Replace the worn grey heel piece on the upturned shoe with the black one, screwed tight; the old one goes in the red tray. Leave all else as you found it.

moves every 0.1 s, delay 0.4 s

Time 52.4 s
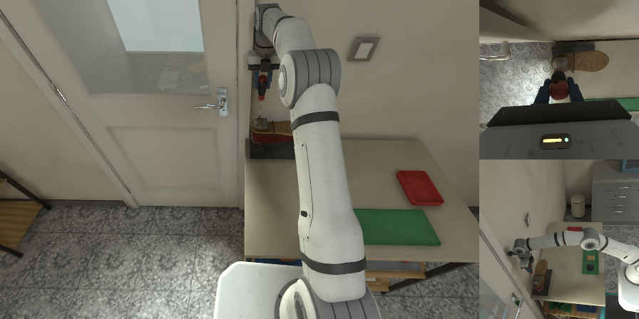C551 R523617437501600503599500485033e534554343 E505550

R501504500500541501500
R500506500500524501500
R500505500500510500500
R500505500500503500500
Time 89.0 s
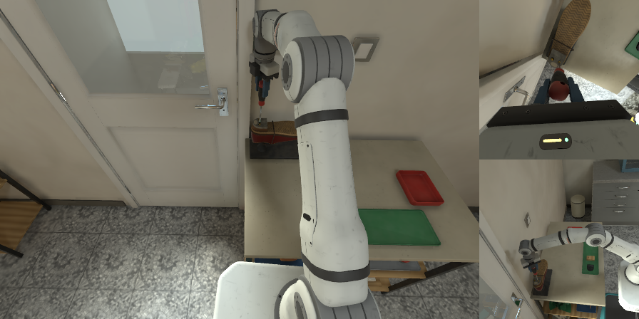C551 R523618430501600505569503428033e534545337 E505550

R502505501500436498500
R502505501500436498500
R501505501500436498500
R501505502500435498500
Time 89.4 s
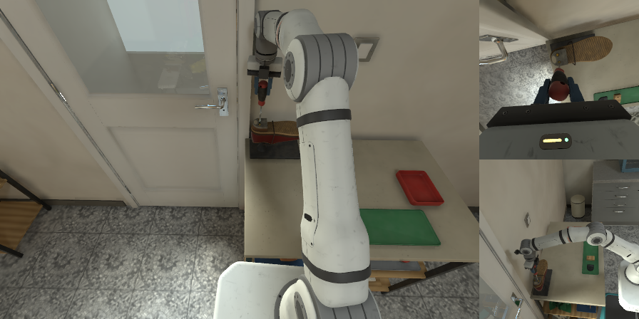C551 R523618430500600506600499509033e535544336 E505550

R500505502500435498500
R500505502500436498500
R499505502500436498500
R499505502500436498500
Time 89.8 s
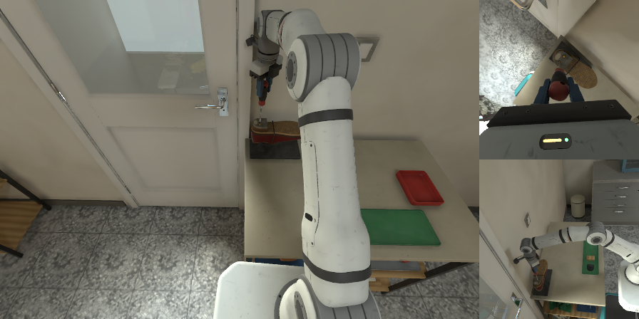C551 R524618430499600505555497583033e536545336 E505550

R499505502500435498500
R499505502500435498500
R498505502499436498500
R498504502500440498500
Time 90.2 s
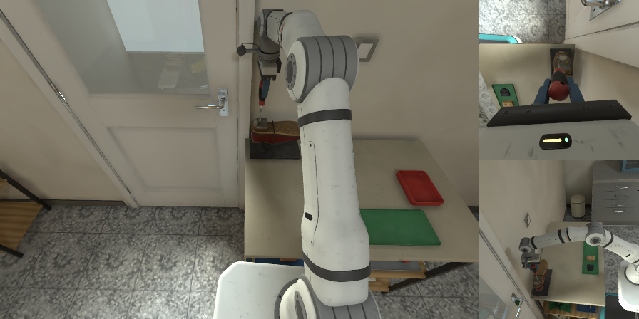C551 R524618431498600503470496595033e536546338 E505550

R499501501500458498500
R499497500500483499500
R500496500500517500500
R501497499500545501500
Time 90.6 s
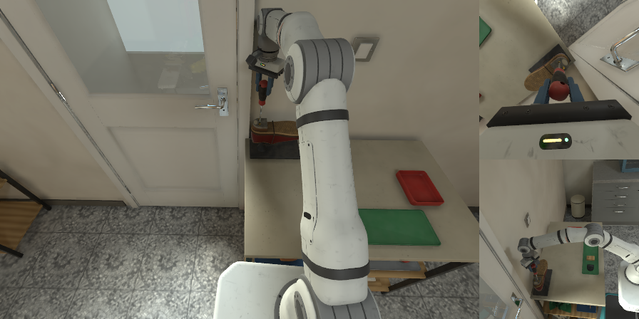C551 R524618431499600502407499537033e535548339 E505550

R502499498500559502500
R501500498500562502500
R501499498500562502500
R500499498500562502500
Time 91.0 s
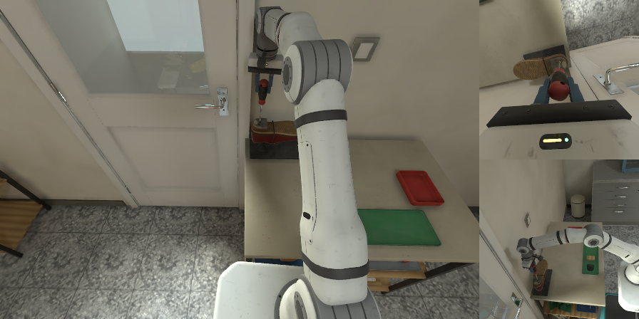C551 R524617431500600502405499531033e535548338 E505550

R500500498500562502500
R500500498500562501500
R499499498500562501500
R498499498500562502500
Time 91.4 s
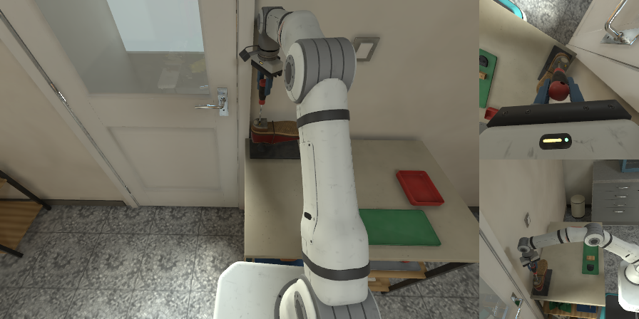C551 R524617430498600503463497593033e536546337 E505550

R498500498500562502500
R499500499500562502500
R498500499500562502500
R498499500500562502500
